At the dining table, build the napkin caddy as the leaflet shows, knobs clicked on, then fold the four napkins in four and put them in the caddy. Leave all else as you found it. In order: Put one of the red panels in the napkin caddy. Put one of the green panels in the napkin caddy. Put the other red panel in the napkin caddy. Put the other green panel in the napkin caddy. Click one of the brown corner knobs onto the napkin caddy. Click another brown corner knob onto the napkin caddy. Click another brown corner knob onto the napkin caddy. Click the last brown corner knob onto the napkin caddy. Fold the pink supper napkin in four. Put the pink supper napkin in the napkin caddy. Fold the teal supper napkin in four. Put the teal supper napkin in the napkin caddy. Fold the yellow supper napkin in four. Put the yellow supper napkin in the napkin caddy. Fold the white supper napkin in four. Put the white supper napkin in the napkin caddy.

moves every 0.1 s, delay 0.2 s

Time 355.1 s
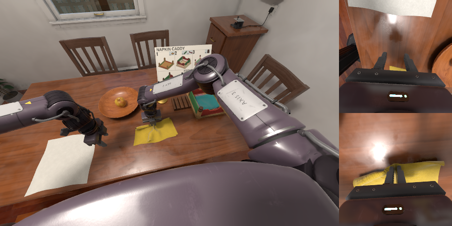C556 R476667339499600500598501521009e534554320 L419643303500600499480501598049e377540253 E488556

hold
hold
hold
hold
hold
R501503499
hold
hold
R501502499
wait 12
R501503499
hold
R502502499
hold
hold
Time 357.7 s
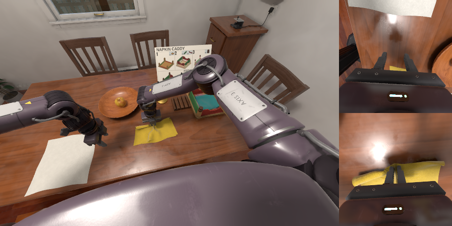C556 R476667340500600500598500521009e534554320 L419643304500600499480501598049e377540253 E488556

hold
hold
hold
R501503499
hold
hold
R501502499
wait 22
R501503499500500500509
hold
R502502498
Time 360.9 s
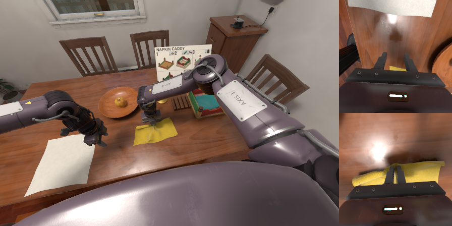C556 R476667340500600500598500521009e534554320 L419643304500600499480501598049e377540253 E488556

hold
hold
hold
R502502499500500500511
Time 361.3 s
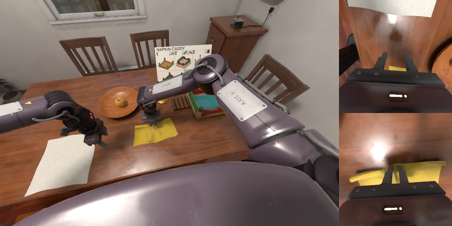C556 R476667339500600500598500521018e534554320 L419643303500600499480501598049e377540253 E488556

hold
hold
hold
R501503499500500500510
hold
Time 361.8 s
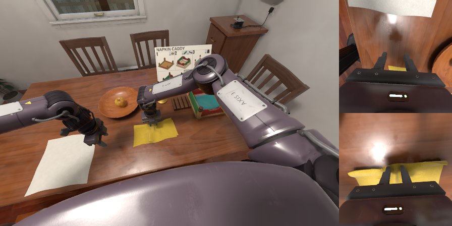C556 R476667339500600500598500521028e534554320 L419643304500600499480501598049e377540253 E488556

R502502498
hold
R502502499500500500510
hold
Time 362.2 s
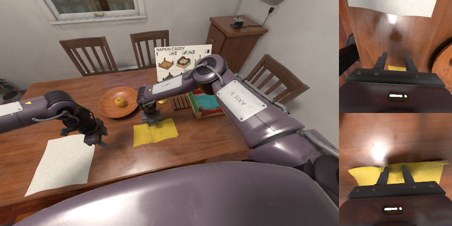C556 R476667339500600501598500521038e534554320 L419643304500600499480501598049e377540253 E488556

hold
hold
R502502499500500500511
hold
hold
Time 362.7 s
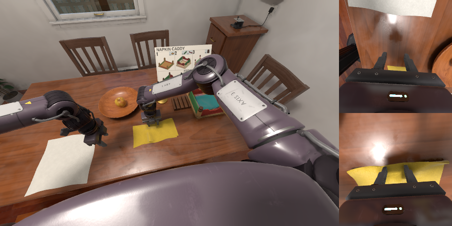C556 R476667339500600501598500521054e534554320 L419643304500600499480501598049e377540253 E488556

hold
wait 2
R502497499
R502495499500500500509
R501493499
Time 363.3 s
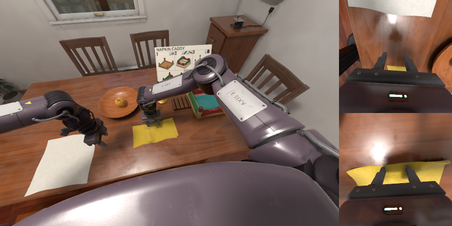C556 R476667339500600500598500521058e534554320 L419643303500600499480501598049e377540253 E488556

R502493498500500500528
R502494498
R502496498500500501540
hold
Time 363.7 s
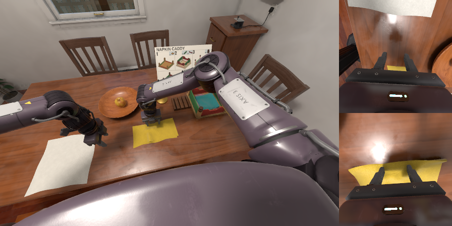C556 R476664339500600500598500521078e535552320 L419642303500600499480501598049e377540252 E488556

R501499498500500500518
R501501498
R501503499
R501504499
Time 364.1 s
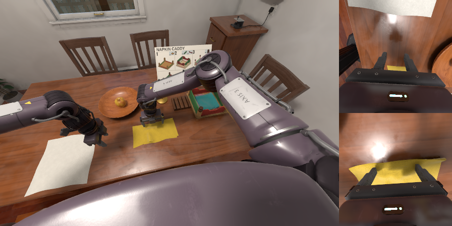C556 R476664339500600500598500521110e536552320 L419643303500600499480501598049e377540252 E488556

R501504499
hold
hold
hold
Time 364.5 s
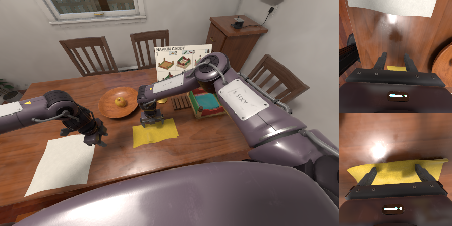C556 R476666339500600500598500521110e535553320 L419643303500600499480501598049e377540252 E488556

R502500499
R502501499
hold
R501500500
R501501500
